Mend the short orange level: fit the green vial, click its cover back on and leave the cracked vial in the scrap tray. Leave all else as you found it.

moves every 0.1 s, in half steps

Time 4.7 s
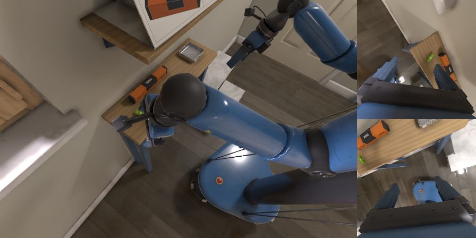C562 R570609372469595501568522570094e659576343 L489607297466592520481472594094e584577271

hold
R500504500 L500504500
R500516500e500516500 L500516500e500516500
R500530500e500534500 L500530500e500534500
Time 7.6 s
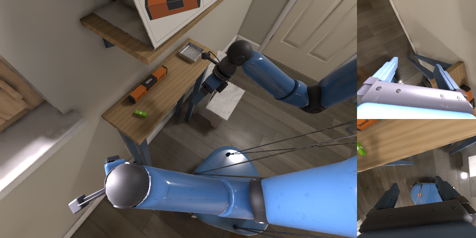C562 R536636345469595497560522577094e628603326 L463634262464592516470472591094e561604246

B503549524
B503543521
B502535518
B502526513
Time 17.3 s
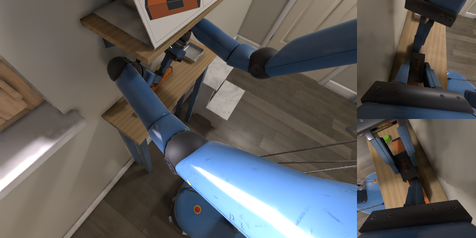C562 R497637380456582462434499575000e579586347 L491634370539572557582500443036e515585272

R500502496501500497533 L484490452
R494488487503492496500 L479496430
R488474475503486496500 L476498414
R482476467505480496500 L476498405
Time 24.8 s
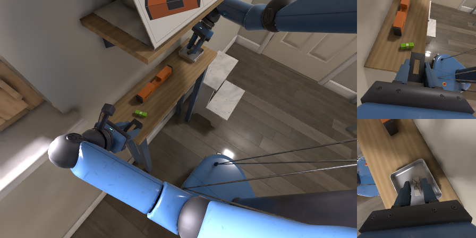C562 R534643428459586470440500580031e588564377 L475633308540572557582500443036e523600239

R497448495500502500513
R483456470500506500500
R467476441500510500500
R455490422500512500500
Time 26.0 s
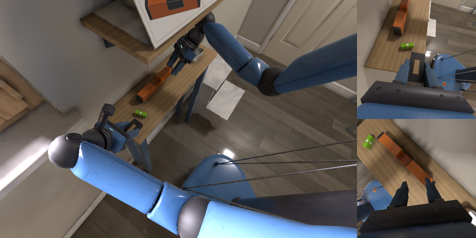C562 R506636381453587483466500594044e591595337 L475633307540572557582500443036e523600239

R449500414501514502500
R449502414498516501500
R449502414498516501500
R449500414500514500500
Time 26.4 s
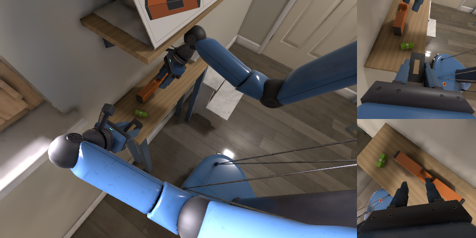C562 R495636361451587489477500597044e591598327 L475633308540572557582500443036e523600239

R449500414500514500500
R447500414499514503500
R450500415499514503500
R454500420500514500500
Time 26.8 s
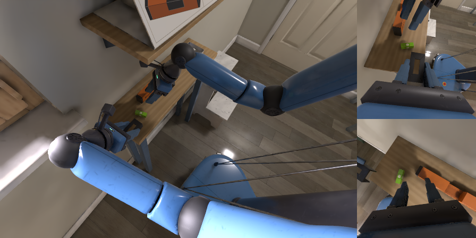C562 R484636342450586494488500599044e588598320 L475633307540572557582500443036e523600239

R459500429500514500500
R465504441500510500500
R475510457500506500500
R485512474498504501500
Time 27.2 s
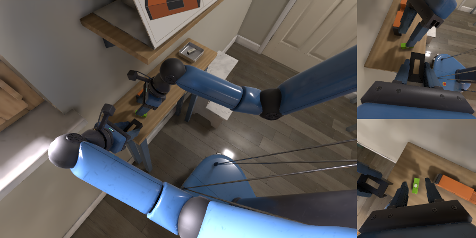C562 R477637331450587498495499600044e584597316 L475633307540572557582500443036e523600239

R495512489
R499508498
hold
R502500499
hold
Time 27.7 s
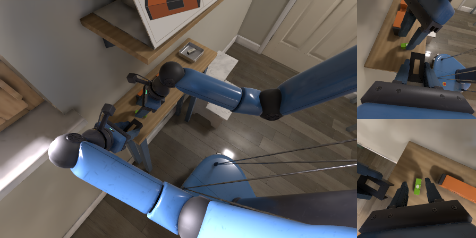C562 R477639330450586498496500600044e584597315 L475633308540572557582500443036e523600239

hold
hold
R503512501
R503526501
R503526501501502502500
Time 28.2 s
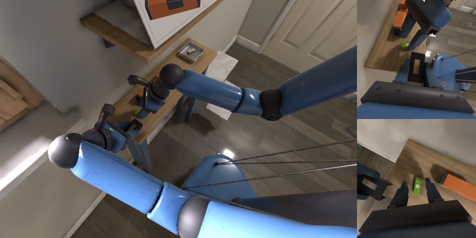C562 R477641330450587498496500600044e585597315 L475633307540572557582500443036e523600239

R502518499
hold
hold
R500500500500500500460
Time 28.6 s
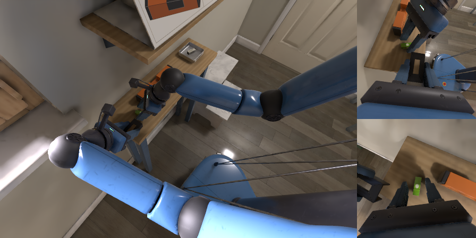C562 R477645330449586498497500600044e585598315 L475633307540572557582500443036e523600239

R500500500500500500460
R500500500500500500460
hold
hold
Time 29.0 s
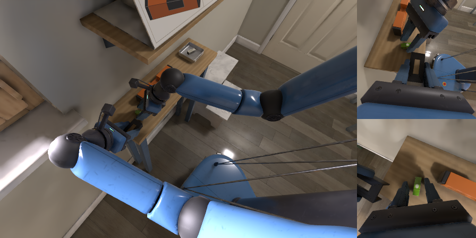C562 R477645330449586498497500600033e585598315 L475633307540572557582500443036e523600239

R500500500500500500466
hold
hold
hold
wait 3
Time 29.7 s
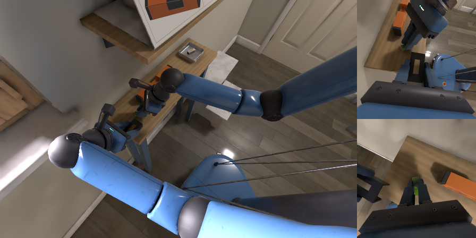C562 R477645330449586498497500600014e585597315 L475633307540572557582500443036e523600239

R500480500
R501460502500498500500
R504450513500492500500
R510452526499484503500
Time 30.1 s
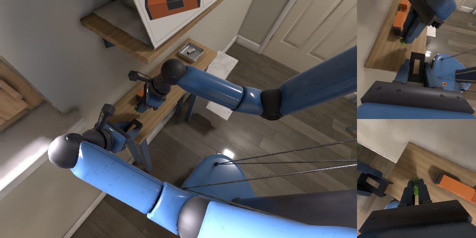C562 R478636332449586496492500600014e585597316 L475633307540572557582500443036e523600239

R515468540497474504500
R518486551495468504500
R518494556496464506500
R520496555496464506500
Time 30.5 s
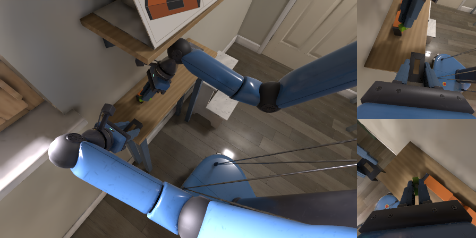C562 R482633343448583481468501595014e585597322 L475633308540572557582500443036e523600239

R520496555496464506500
R523498556496464506500
R523496556498464505500
R523496556498464505500
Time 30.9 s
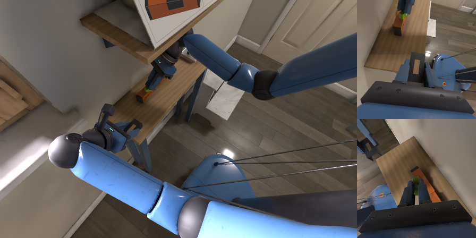C562 R486633355452580465443502582014e582593331 L475633307540572557582500443036e523600239

R523496556495464504500
R523498556495464504500
R522498554498466505500
R521496548498470505500
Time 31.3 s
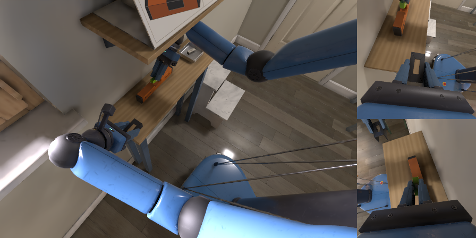C562 R491632367460577451423501564014e577586343 L475633308540572557582500443036e523600239

R518496538497476504500
R513498527499482503500
R503504512501490502500
R497506499
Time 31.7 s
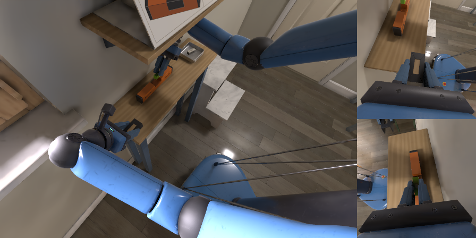C562 R493633372464576446417500555014e573580350 L475633308540572557582500443036e523600239

R497504495
R498502496
hold
R500500500
hold
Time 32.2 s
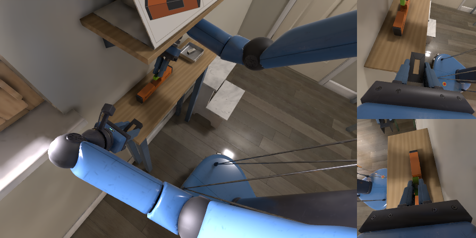C562 R493633372464576446417500555014e573580350 L475633308540572557582500443036e523600239

hold
hold
R498500496
R496502491
R495502489
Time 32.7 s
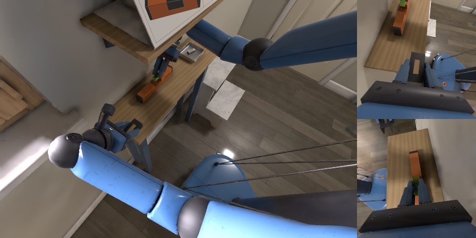C562 R492634371464576446417500555014e573580349 L475633308540572557582500443036e523600239

R493502490
R494502492
R496502491
R497506493
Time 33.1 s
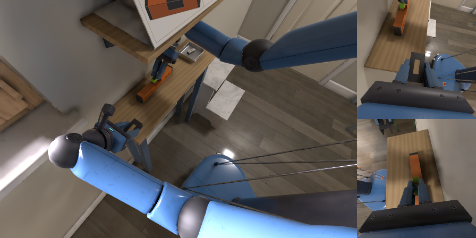C562 R491634369464576446417500555014e572580348 L475633308540572557582500443036e523600239

R498508496
R503508501
R505506506
R505504506502500499500
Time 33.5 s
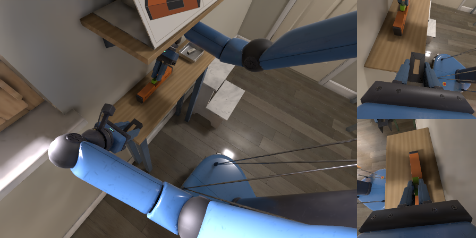C562 R491636369464576446417500555014e572580349 L475633307540572557582500443036e523600239

R502506504505500496500
R500510500510500493500
R499512498515500490500
R499512498517500489500
